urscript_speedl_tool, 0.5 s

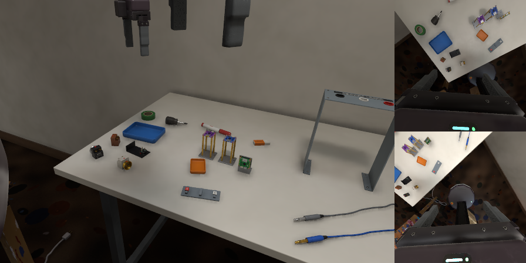R 7 44 337, 0 100 0, 52 0 -86, 110. L -162 156 746, 0 100 0, 52 0 -86, 110. Camera 1323, 2 49 87, 100 -4 0

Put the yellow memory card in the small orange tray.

speedl(in_tool([0.002, -0.001, -0.002, 0.00, 0.00, 0.00]), a=5) # right
rq_move(0) # right
speedl(in_tool([0.002, 0.001, -0.002, 0.00, 0.00, 0.00]), a=5) # left
rq_move(0) # left
